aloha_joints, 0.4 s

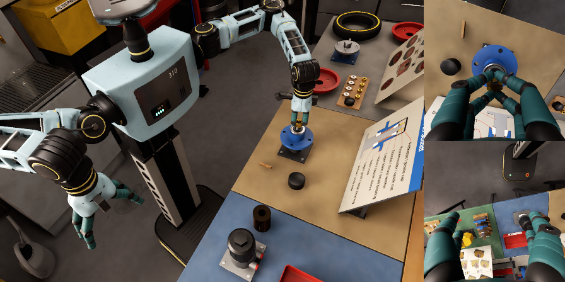R joints 25 123 -3 124 -51 92 116, 318 -352 394, 0 0 -100, 0 100 0, 112, tips 19 -66 131, 19 66 131, -19 66 131, -19 -66 131. L joints 89 79 -100 119 -95 81 157, 398 327 164, 0 0 -100, -45 89 0, 0, tips 19 7 130, 19 -7 131, -19 -4 130, -19 5 130. Torso joints 832. Base. Camera 736 -374 951, -51 42 -75, 74 66 -13
[1.561, 1.382, -1.739, 2.077, -1.660, 1.414, 2.739, 0.00, 0.019, 0.007, 0.130, 0.019, -0.007, 0.131, -0.019, -0.004, 0.130, -0.019, 0.005, 0.130, 0.428, 2.150, -0.053, 2.159, -0.898, 1.606, 2.027, 1.00, 0.019, -0.066, 0.131, 0.019, 0.066, 0.131, -0.019, 0.066, 0.131, -0.019, -0.066, 0.131, 0.832, 0.000, 0.000, 0.000]

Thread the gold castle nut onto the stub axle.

[1.533, 1.370, -1.752, 2.064, -1.681, 1.382, 2.705, 0.00, 0.018, 0.003, 0.128, 0.019, 0.001, 0.127, -0.019, 0.002, 0.127, -0.019, -0.002, 0.127, 0.429, 2.149, -0.054, 2.159, -0.898, 1.606, 2.027, 1.00, 0.019, -0.066, 0.131, 0.019, 0.066, 0.131, -0.019, 0.066, 0.131, -0.019, -0.066, 0.131, 0.832, 0.000, 0.000, 0.000]
